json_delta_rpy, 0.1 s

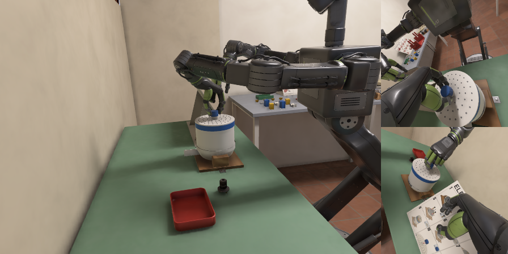R 430 -184 230, 1 0 -100, 73 69 1, 32, tips 15 23 124, 24 70 126, 6 71 125, -10 41 66, -21 39 59. L 486 71 202, 0 -1 -100, 83 56 0, 24, tips 17 -27 124, 24 -66 125, 6 -66 125, -10 -43 56, -22 -42 51. Base. Camera 519 1033 457, 6 -95 -31, -100 -4 -7

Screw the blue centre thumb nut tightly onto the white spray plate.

{"left": {"rotation": {"roll": 0.2, "pitch": 0.2, "yaw": -7.4}, "grip": 0.09}}
